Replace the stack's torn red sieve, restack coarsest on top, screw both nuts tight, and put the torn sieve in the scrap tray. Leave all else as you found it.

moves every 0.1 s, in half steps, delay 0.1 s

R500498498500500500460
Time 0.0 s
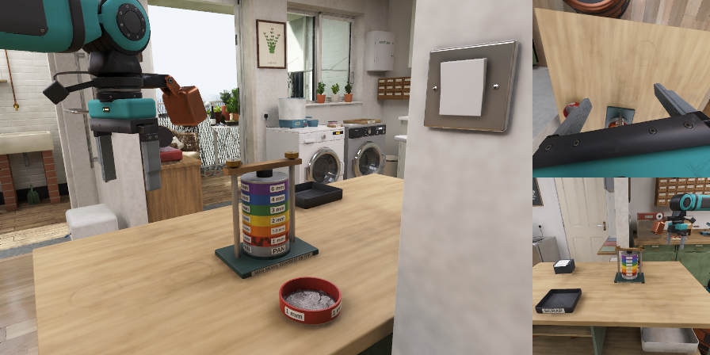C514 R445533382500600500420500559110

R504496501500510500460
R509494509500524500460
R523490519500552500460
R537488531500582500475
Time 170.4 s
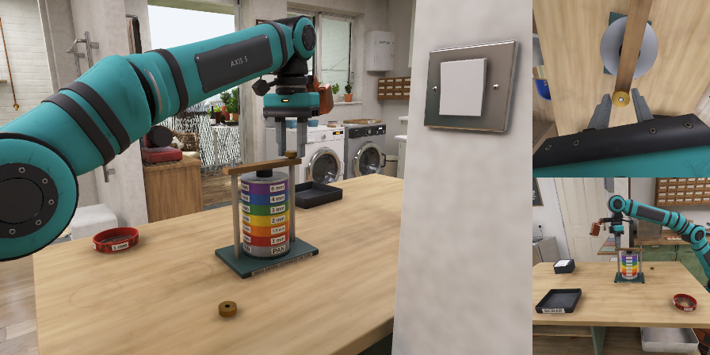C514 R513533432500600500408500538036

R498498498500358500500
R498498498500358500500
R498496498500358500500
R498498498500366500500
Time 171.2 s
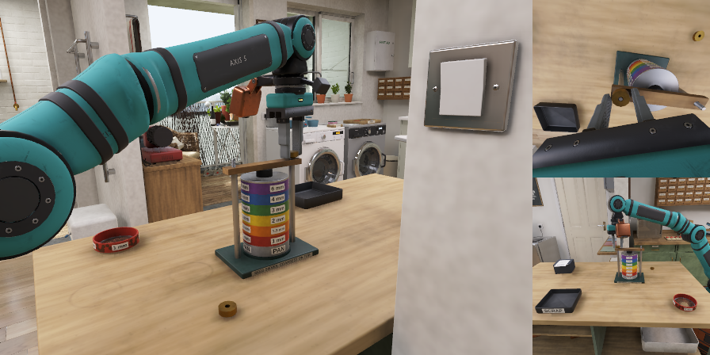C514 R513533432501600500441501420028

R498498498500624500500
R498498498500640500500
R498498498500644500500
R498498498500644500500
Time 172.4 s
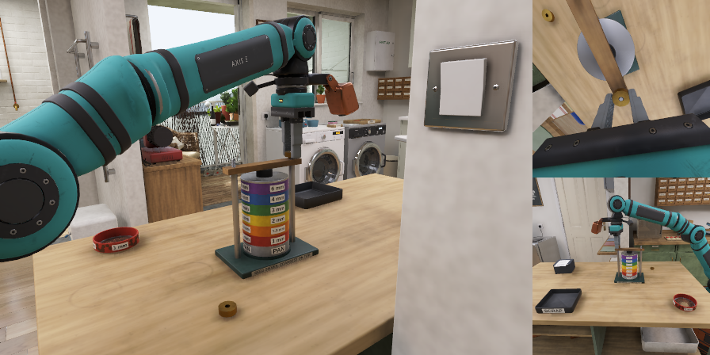C514 R513533432500600500481500598027

R496498499500642500500
R496498499500642500500
R496498501500642500500
R496498501500644500500
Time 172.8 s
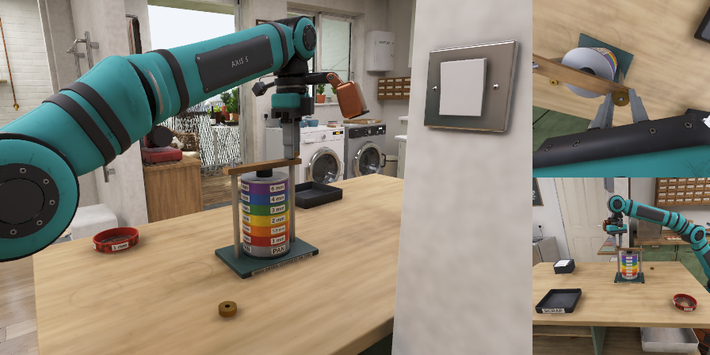C514 R513533432500600500559500581027

R498498500500644500500
R498498500500642500500
R498498500500634500500
R498498500500596500500
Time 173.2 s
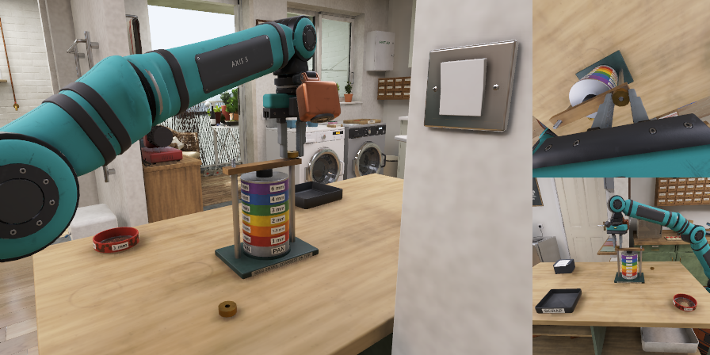C514 R513533432500600500599500512027

R498498500500554500500
hold
hold
hold
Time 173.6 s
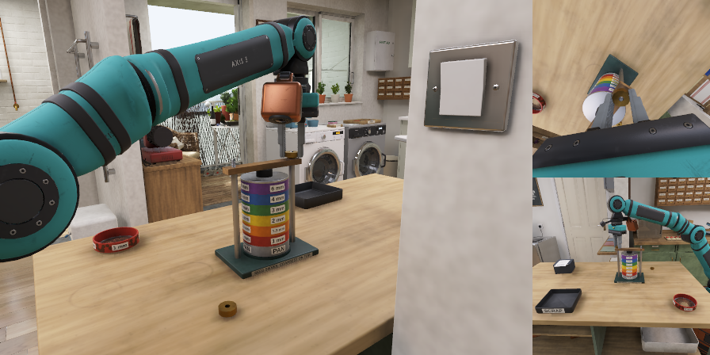C514 R513533432500600500598500479027

hold
R498498500500452500510
R498498500500408500509
R498498500500370500500
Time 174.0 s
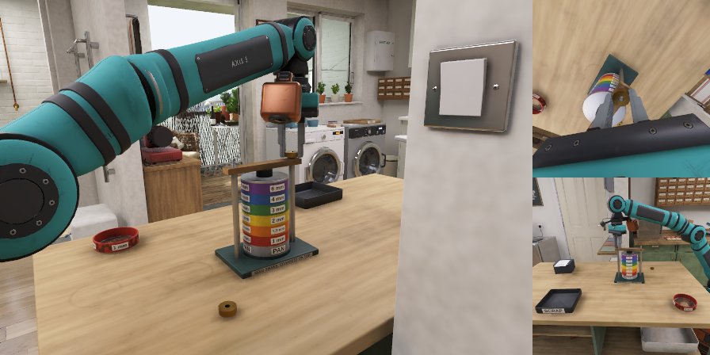C514 R513533432500600500600500490036

R498496498502360500500
R497496496502358500500
R497496496500358500500
R498496498500358498500
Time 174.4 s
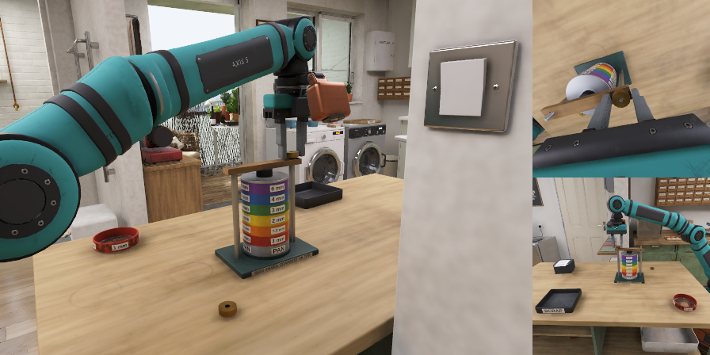C514 R513533432500600500577500564036

R498498500500358498500
R498498498502358500500
R498496498500358500500
R498496498500358500500
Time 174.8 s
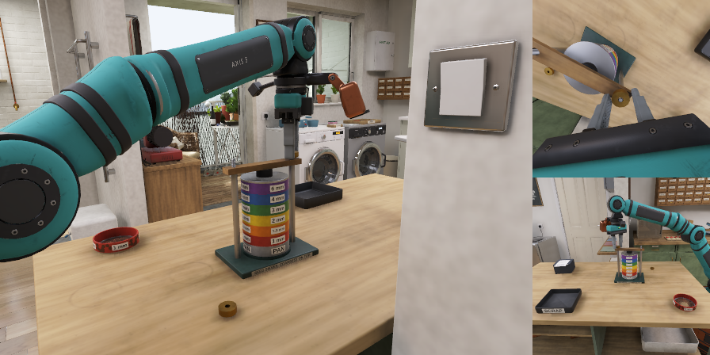C514 R513533432500600500505500600036

R498498498500358500500
R498498498502358500500
R499498496502358500500
R500496498502358500500
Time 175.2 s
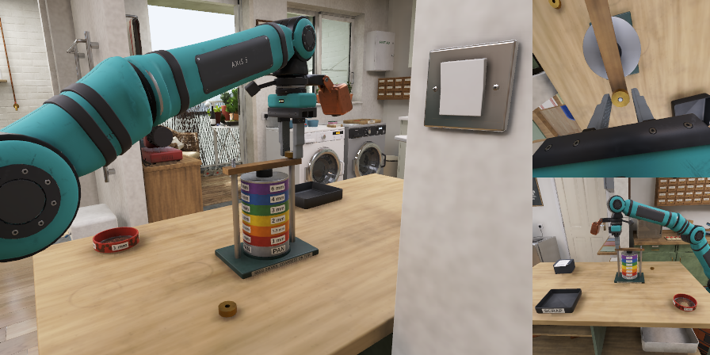C514 R513533432500600500431500572036

R500496498500356500500
R498498498500356500500
R498498498500358500500
R498498498500358500500
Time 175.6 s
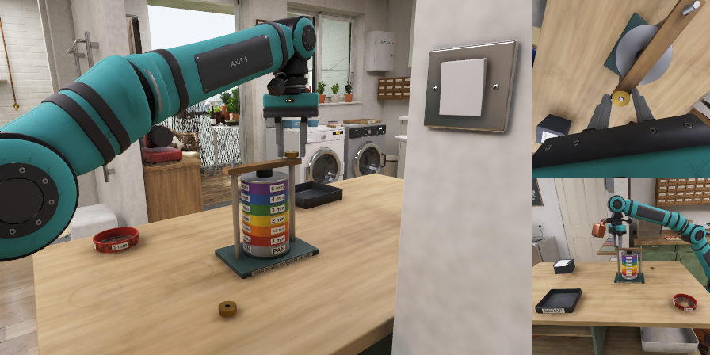C514 R513533432500600500400500498036

R498496498500358500500
R498498498500366500500
R498498498500404500500
R500498498500454500480
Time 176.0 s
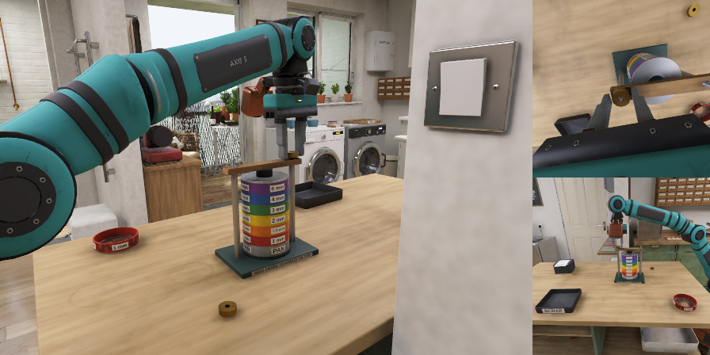C514 R513533432501600500432501427036

R500498498498526502500
R500498498498586502500
R498498498500624502500
R498498498500640500500
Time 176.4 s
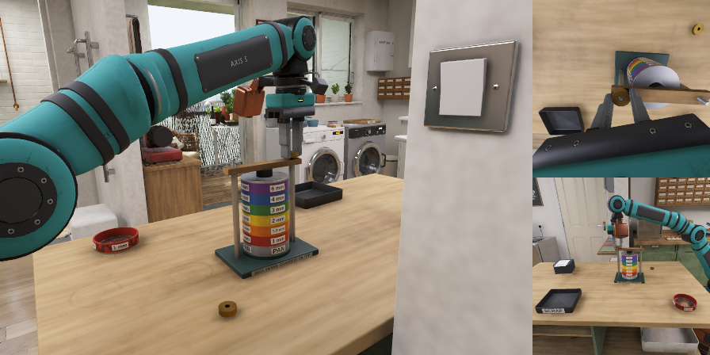C514 R513533432500600500422500438029

R498498498500644500500
R498498498500644500500
R498498498500642500500
R498498498500642500500
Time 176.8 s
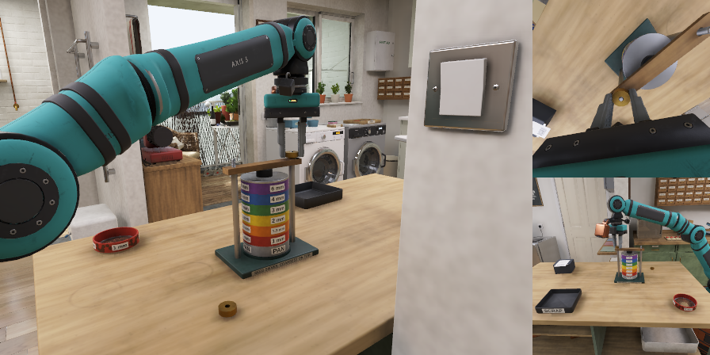C514 R513533432500600500401500515029

R498498498500642500500
R498498498500642500500
R498498498500642500500
R498498498500642500500
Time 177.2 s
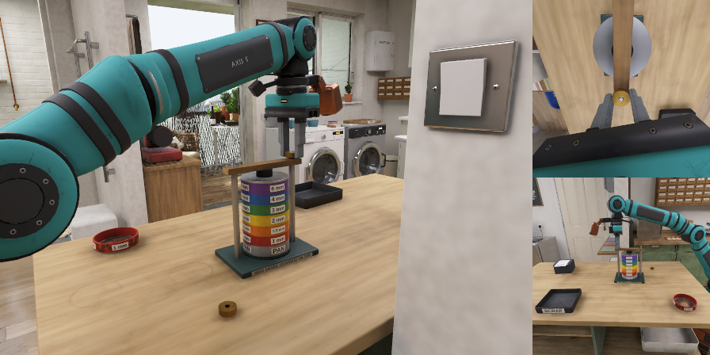C514 R513533432500600500443500582029

R498498498500642500500
R498498498500642500500
R496498499500642500500
R496498499500642500500
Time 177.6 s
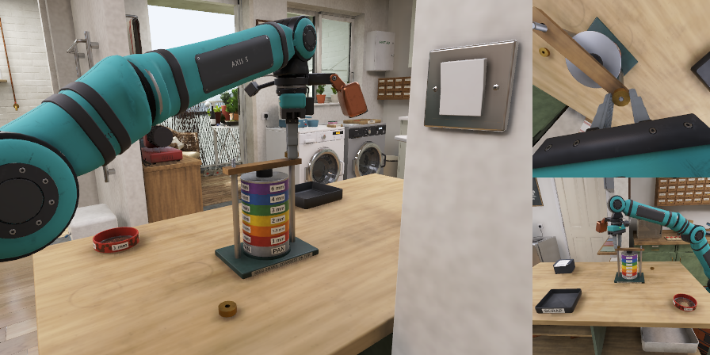C514 R513533432500600500522500598029

R496498501500642500500
R496498501500642500500
R498498500500644500500
R498498500500644500500
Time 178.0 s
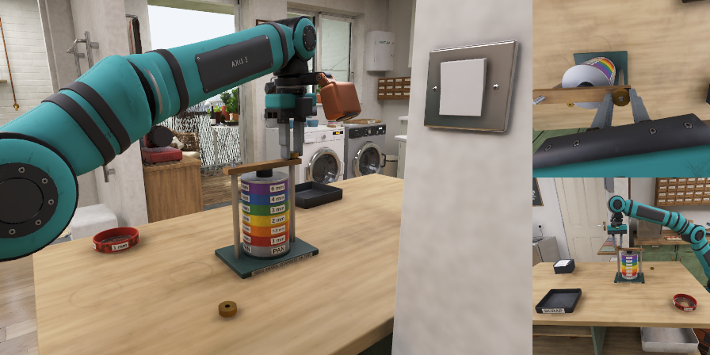C514 R513533432500600500586500551029

R498498500500636500500
R498498500500596500500
R498498500500552500500
hold
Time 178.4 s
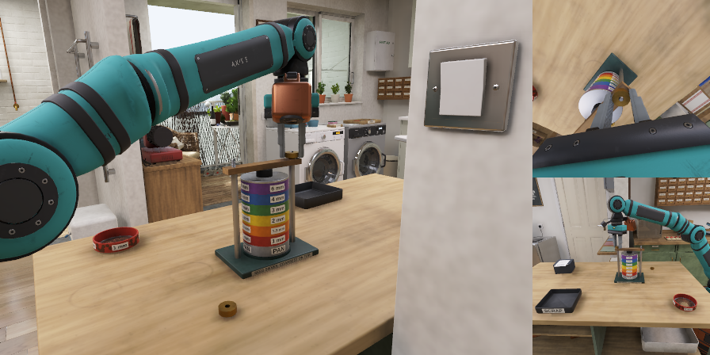C514 R513533432500600500599500484029

hold
hold
hold
R498498500500454500510
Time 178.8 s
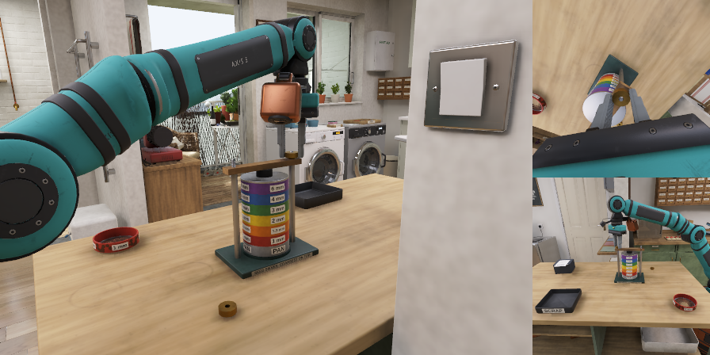C514 R513533432500600500598500479029

R498498500500408500507
R498498500500372500500
R498496498502360500500
R497496496502358500500
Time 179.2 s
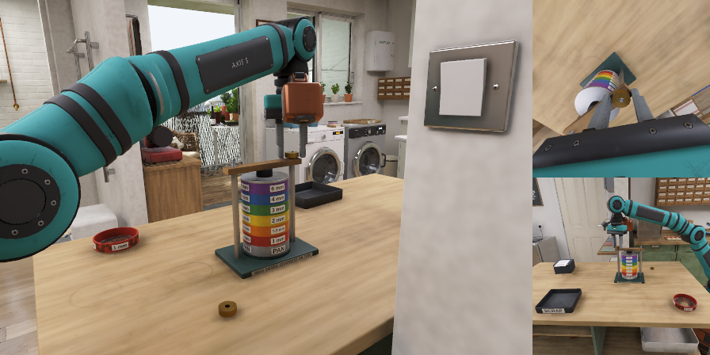C514 R513533432500600500596500528036

R497496496500358500500
R498498498500358500500
R498498500500358500500
R498498498502356500500
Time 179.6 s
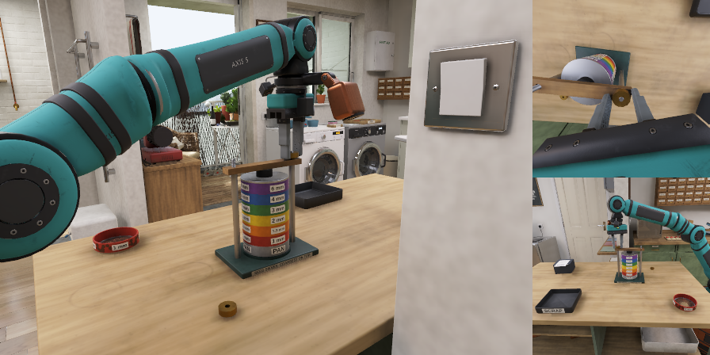C514 R513533432500600500545501589036

R498496498502356500500
R497496496502358500500
R498496498502358498500
R498498498500358500500
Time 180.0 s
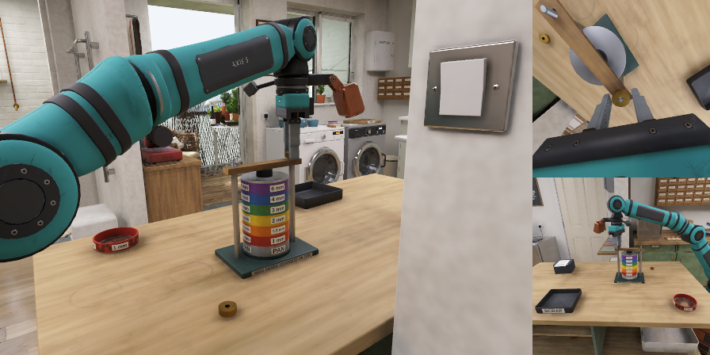C514 R513533432500600500465500594036

R498496498500358500500
R500498498500358500500
R500498498502358500500
R498498498502358500500
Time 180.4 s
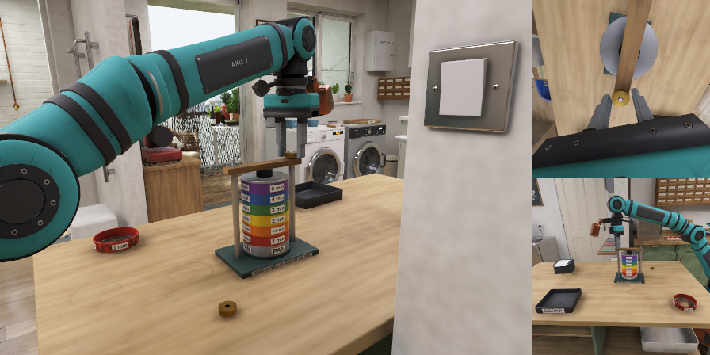C514 R513533432500600499408500538036

R498496498500358500500
R498498498500358500500
R500498498500358500500
R500498498500364500500
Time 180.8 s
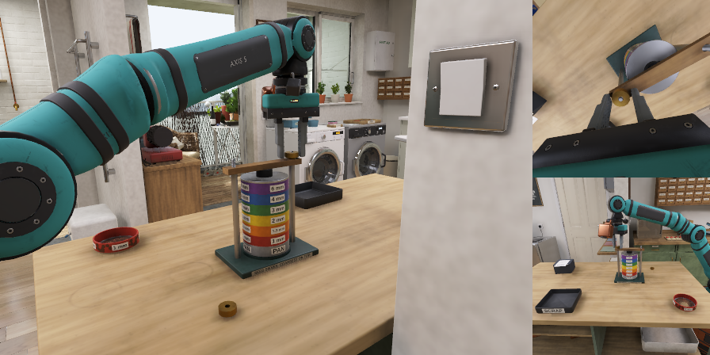C514 R513533432501600500409500458036

R500496498500402500500
R498498498500454500480
R498498498500526502500
R498498498500582502500
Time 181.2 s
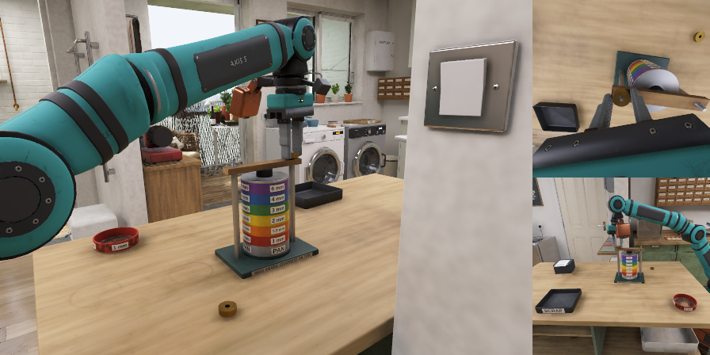C514 R513533432501600500441501419027

R498498498500618500500
R498498498500632500500
R498498498500636500500
R498498498500636500500
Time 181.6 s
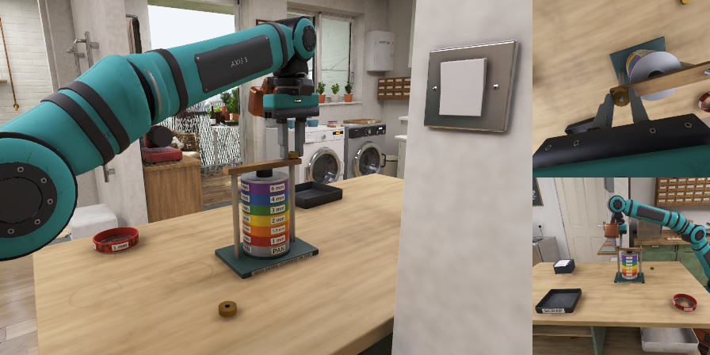C514 R513533432500600500404500471027

R498498498500636500500
R498498498500636500500
R498498498500636500500
R498498498500636500500
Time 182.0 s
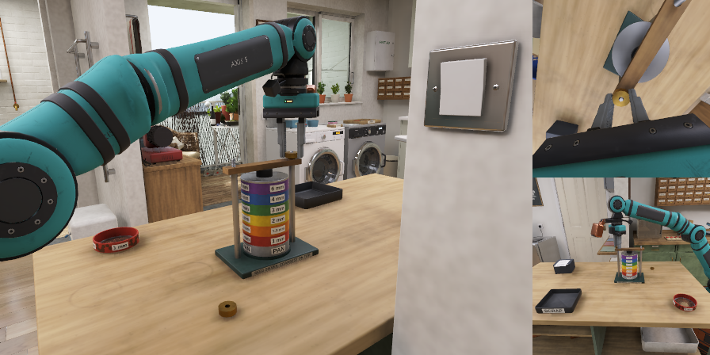C514 R513533432500600500412500547027

R498498498500636500500
R498498498500636500500
R498498498500638500500
R498498498500638500500
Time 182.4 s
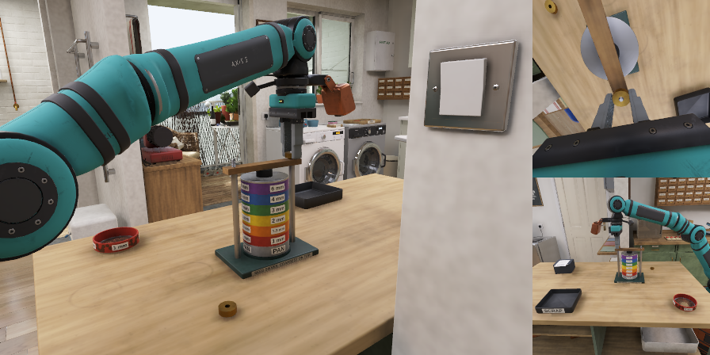C514 R513533432500600500470500596027

R498498498500638500500
R498498498500638500500
R498498498500640500500
R498498498500642500500
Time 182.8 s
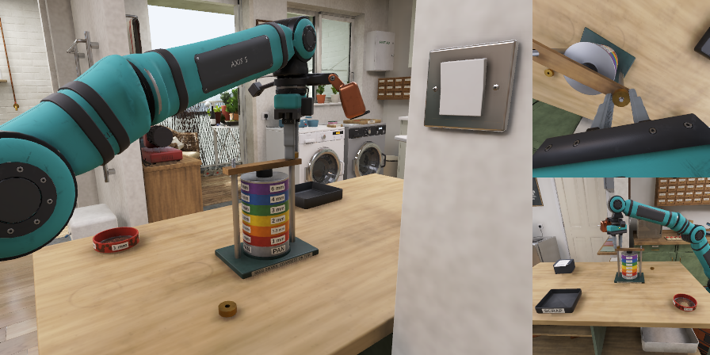C514 R513533432500600500545500589030

R498498498500640500500
R498498498500632500500
R498498498498594500500
hold
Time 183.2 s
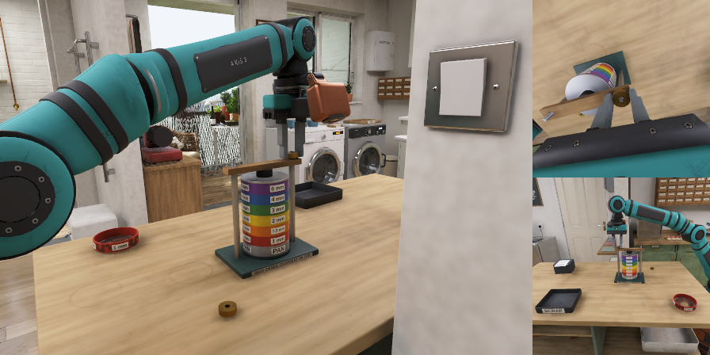C514 R513533432501600500595499532030

R498498498500520502500
hold
hold
R498498498500502500500
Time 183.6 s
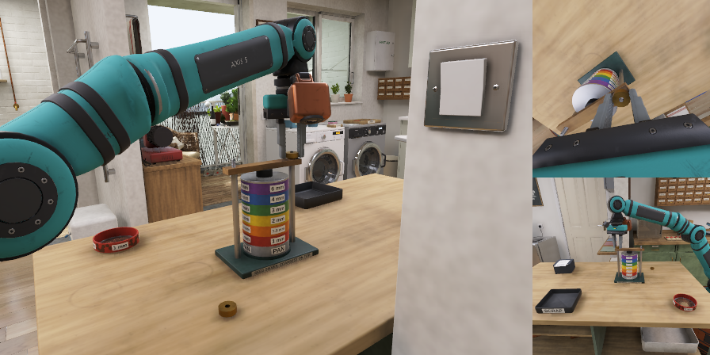C514 R513533432500600500598500518029

hold
R498498498500524500500
R498498498500566500500
R498498498500582500500
R498498498500562500500
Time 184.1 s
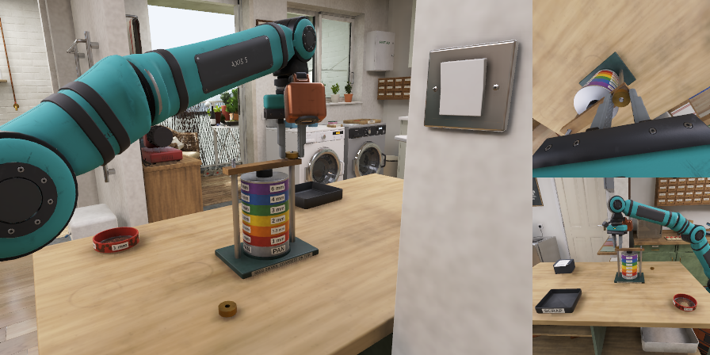C514 R513533432500600500600500499029

hold
hold
hold
hold
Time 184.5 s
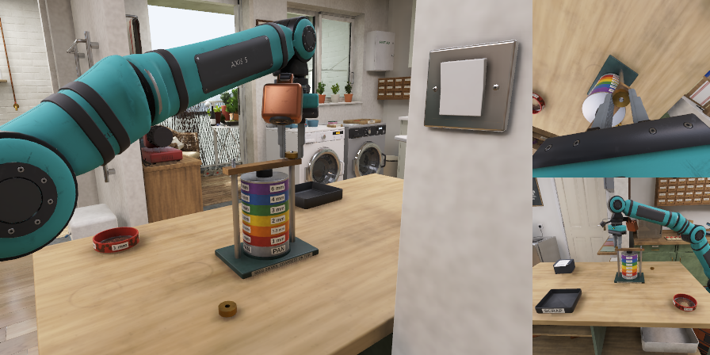C514 R513533432500600500598500481027

R498496498500504500517
hold
hold
R498498498
R498496498500498500500
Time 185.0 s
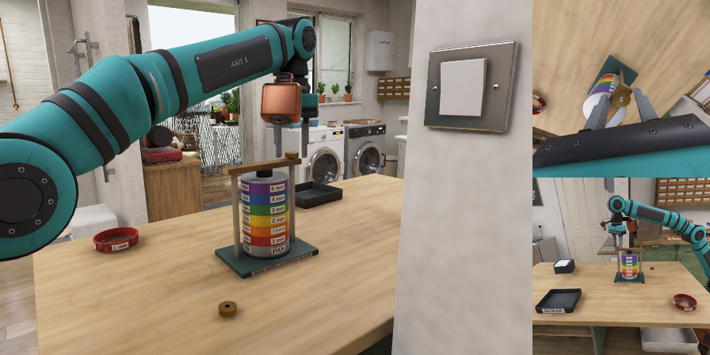C514 R513533432500600500598500479044

R498486498500492500500
R497470496500482500500
R497450494500468500500
R496440486500456500500
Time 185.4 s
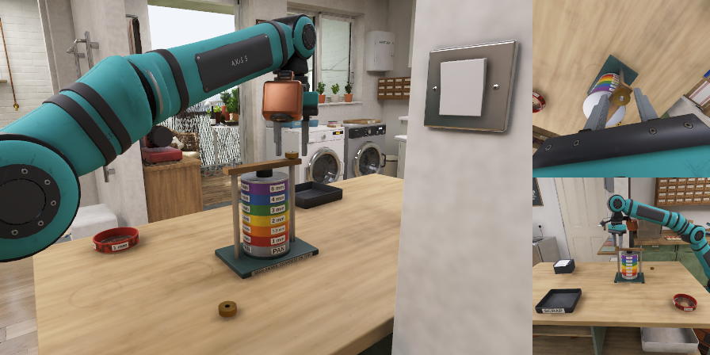C514 R513531432500600500599500485044

R491450465500446500500
R485478438500440500500
R477512410500430500500
R472544391500418500500
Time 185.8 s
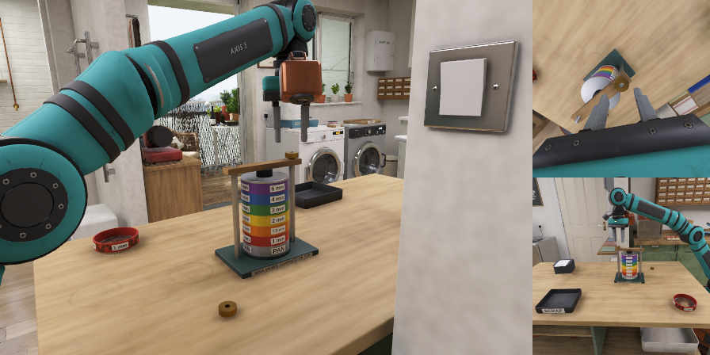C514 R511524426500600500599500516044

R465574386500408500500
R459592385500400500500
R447602386500398498500
R435604388500396498500
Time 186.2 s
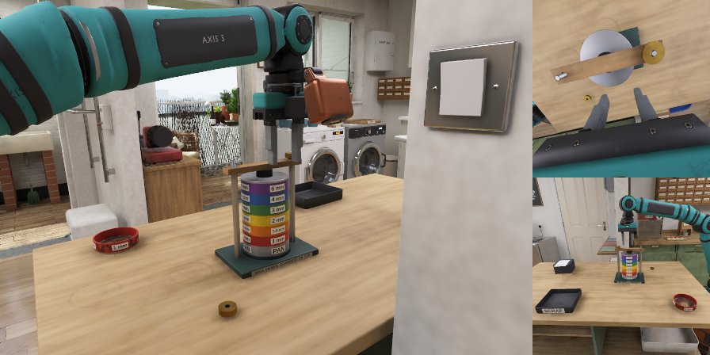C514 R506537408499600500577501564044

R430604391500394498500
R428604393500394498500
R428604393500394500500
R428604395500396500500
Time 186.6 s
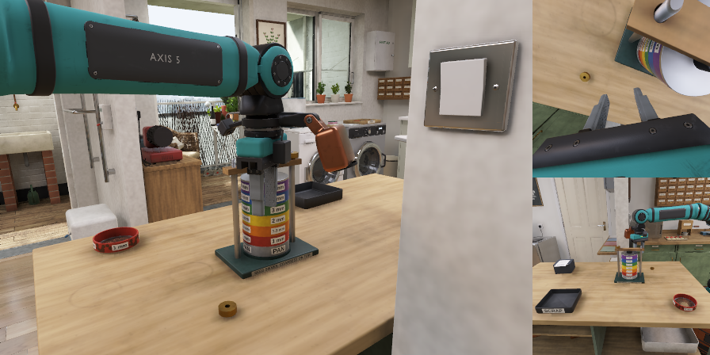C514 R495555390500600500527500596044

R433596403500404500500
R441586414500414500500
R457568438500438500500
R472552462500462500500
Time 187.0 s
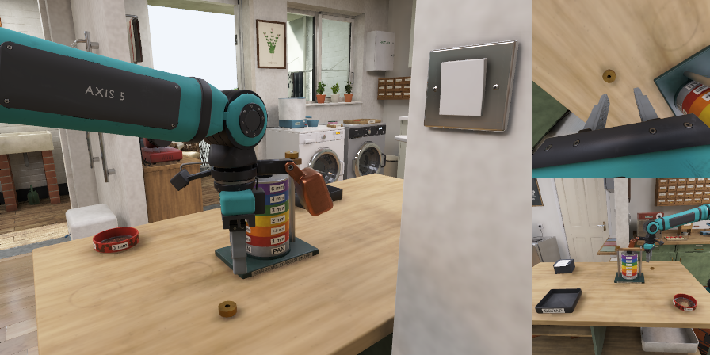C514 R484571374500600500473500596044

R487530482500482500500
R495514491
R497502496
hold
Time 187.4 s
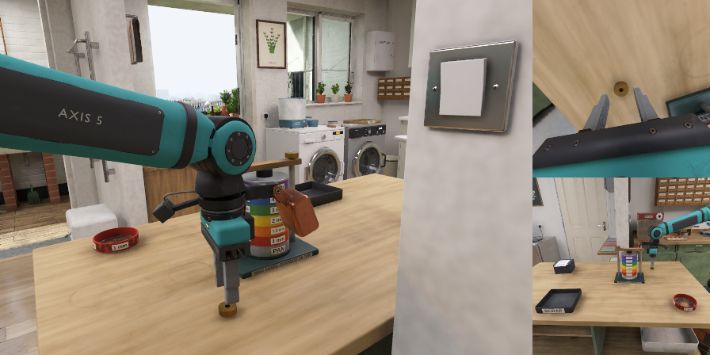C514 R482576371500600500461500592044

hold
R498504500
R498512498
R498528498
R498538498
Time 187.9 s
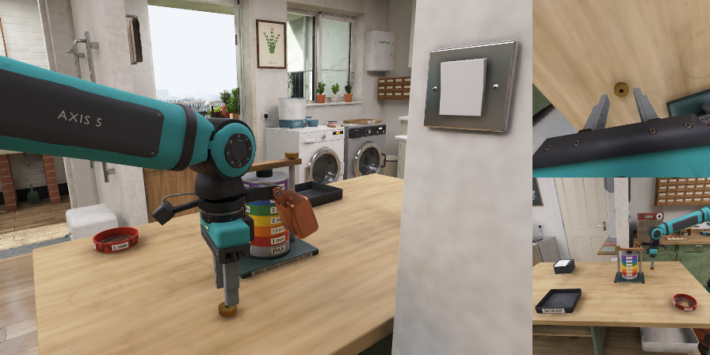C514 R482578371500600500461500592044

R498540498
R498530500
R498516498
hold
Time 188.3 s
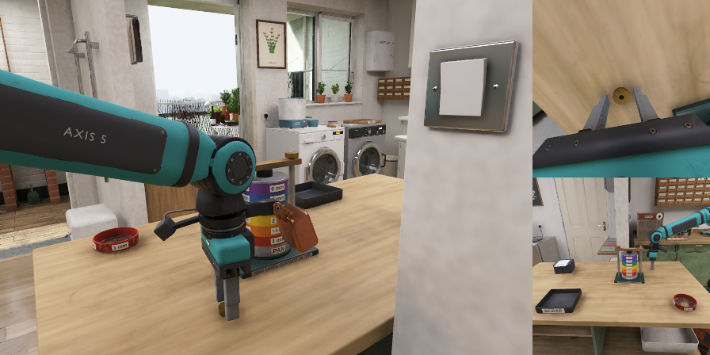C514 R482584371500600500461500592044

hold
R500498500
R500498500500500500460
R500498500500500500460
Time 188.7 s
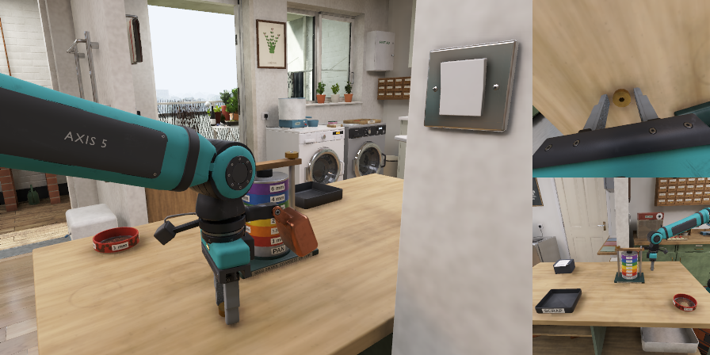C514 R482584371500600500461500592040

R498498498500500500471
hold
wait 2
R498486502502494500500
R499470504502488500500
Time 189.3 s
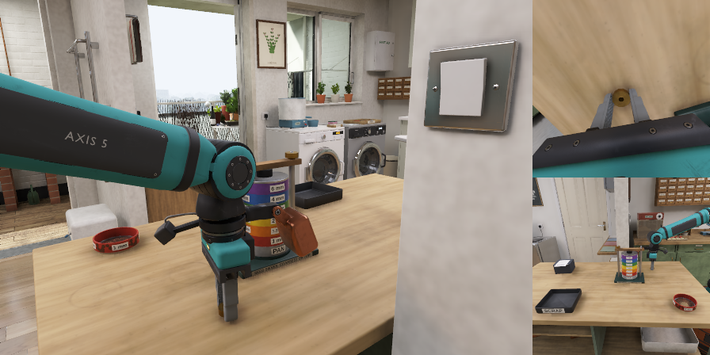C514 R482584371500600500461500592029

R499438510500474500500
R500408514500462500500
R499374522500448500500
R498354527500438500500
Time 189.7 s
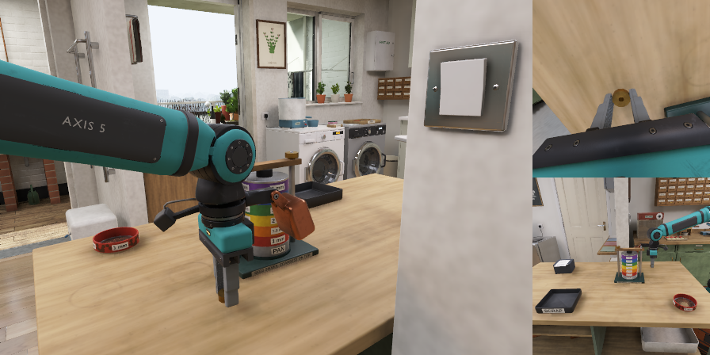C514 R482574373500600500448500585029

R498342531500426500500
R499344536500414500500
R498366543500394500500
R499394551500378500500
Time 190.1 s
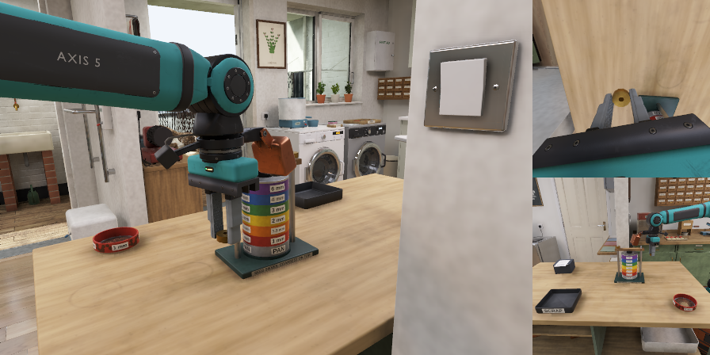C514 R482549378500600500416500555029

R500422557500368500500
R500440559500362500500
R500450559500360502500
R500454559500360502500
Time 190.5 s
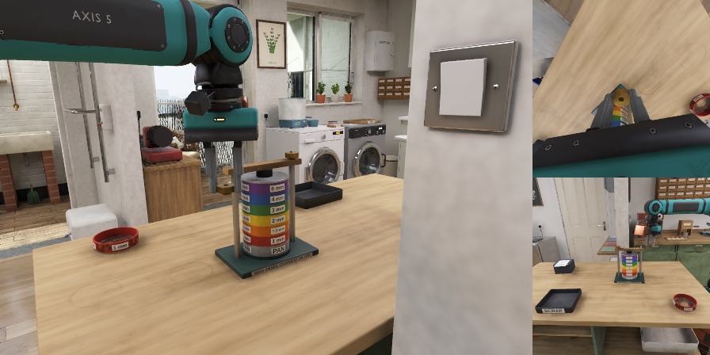C514 R482536388501600500402501482029

R498456559500360502500
R498456559500360500500
R498456557500360500500
R500458557500360500500
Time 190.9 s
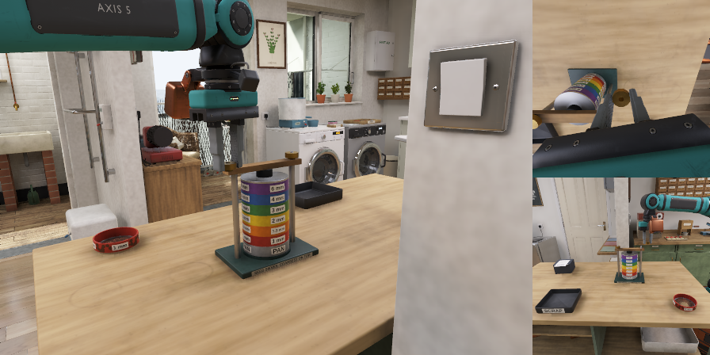C514 R482529398500600500445500417029

R500466559500360500500
R500476559500360500500
R500490557500366500500
R499502551500376500500
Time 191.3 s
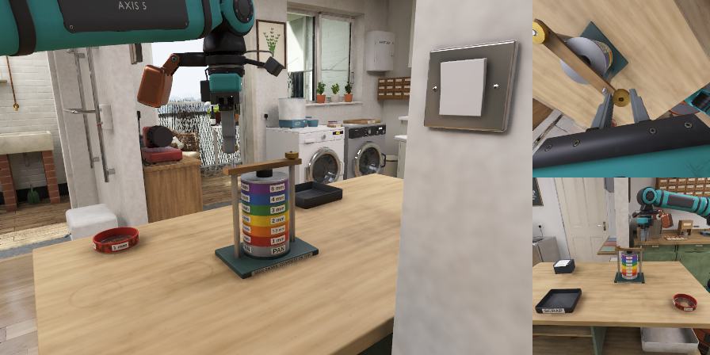C514 R483524407500600500522500402029

R499516536500410498500
R499522522500444498500
R499518508
hold
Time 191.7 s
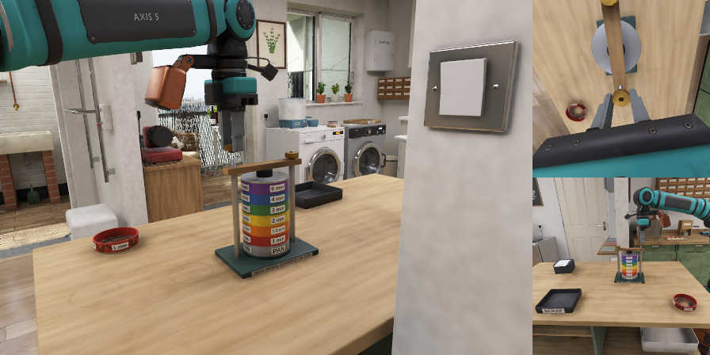C514 R483527414500600500566500425029

R500502498500498500500
hold
hold
hold
R498502498
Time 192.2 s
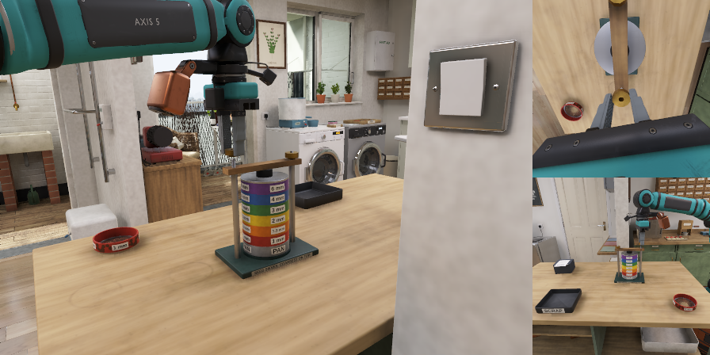C514 R483528414500600500568500427029

R498506498
R500510498
R500512498
hold
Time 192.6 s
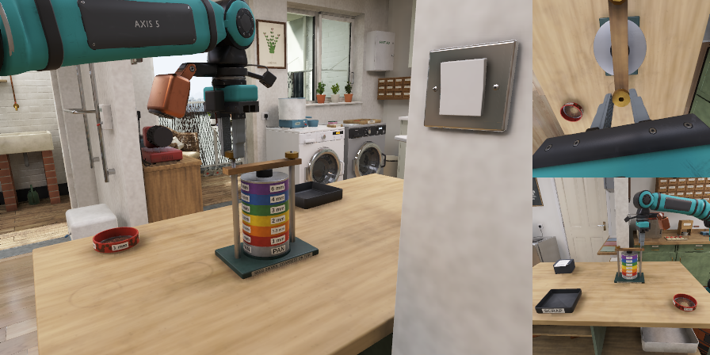C514 R483529414500600500568500426029

hold
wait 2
R498504498
R498512498500506500500
R498512498500544500500
